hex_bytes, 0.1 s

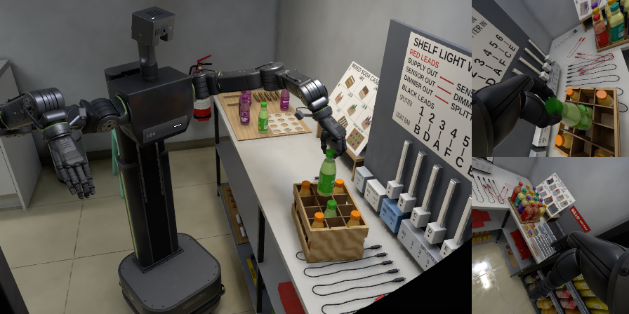R -374 554 791, 0 100 0, 64 0 -77, 81, tips 13 -10 103, 18 89 104, 3 90 105, -11 90 102, -24 88 86. L 296 660 1093, 0 100 0, -77 0 64, 23, tips 13 -20 104, 20 -56 105, 5 -56 105, -8 -36 47, -18 -35 42. Base. Camera 1806, 0 52 85, 100 1 0

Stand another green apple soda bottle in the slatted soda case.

7FC8048048008008000008008008008008008008008008008008008008008008007D8804817800800800E52800800800800800800800800800800800800800800800800800800
